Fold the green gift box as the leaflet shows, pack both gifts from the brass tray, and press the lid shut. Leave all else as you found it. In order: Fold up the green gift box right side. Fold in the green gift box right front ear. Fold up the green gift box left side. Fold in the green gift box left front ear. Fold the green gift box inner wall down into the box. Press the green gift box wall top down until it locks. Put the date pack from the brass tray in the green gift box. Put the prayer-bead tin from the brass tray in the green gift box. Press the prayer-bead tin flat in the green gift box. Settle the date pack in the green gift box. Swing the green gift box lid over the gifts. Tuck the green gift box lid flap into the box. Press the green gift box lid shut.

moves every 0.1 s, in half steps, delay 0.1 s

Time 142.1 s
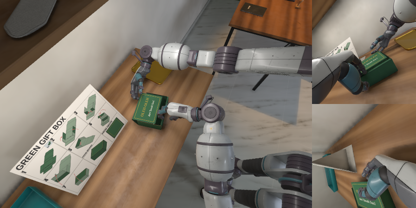C560 R467687375508501400445583496041t522528653i530588654m506588654e577635383 L508688338463593509590538477028t521466653i530418654m506417652e552679216

Lm499501503
hold
Li500501501m500502504
L494530499e496500496
L494536501e497500494
L492542501m500502504
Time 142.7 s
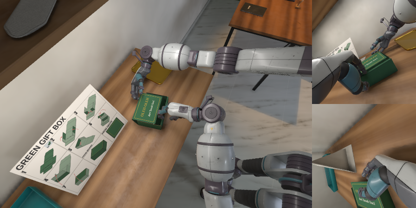C560 R467687375508501400445583496041t522528653i530588654m506588654e578636384 L509688339462592509589539477029t521466653i530417655m506416653e552679216

L492550501m500502504
L492552501
hold
Li500500499
L490552501497500488500m500503505
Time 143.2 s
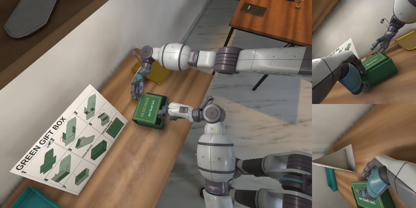C560 R468687375508501400445583496041t522528653i530588654m506588654e578636383 L508689339460591510589541478028t521466653i530418655m505417653e552679216

hold
L492548501
L492530501499500490500
L494510503499500492500
L493496513500500496500m501503504
